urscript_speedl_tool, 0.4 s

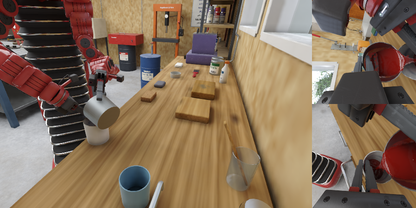R -250 359 584, 49 77 42, 66 0 -76, 6. L -187 249 515, 22 22 -95, -29 95 15, 9. Camera 442, 1 45 89, 100 -2 0

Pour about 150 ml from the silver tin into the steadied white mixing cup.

speedl(in_tool([0.000, 0.000, 0.000, 0.00, 0.00, 0.00]), a=5) # right
rq_move(236) # right
speedl(in_tool([0.013, -0.001, -0.016, 0.16, 0.02, 0.12]), a=5) # left
rq_move(255) # left
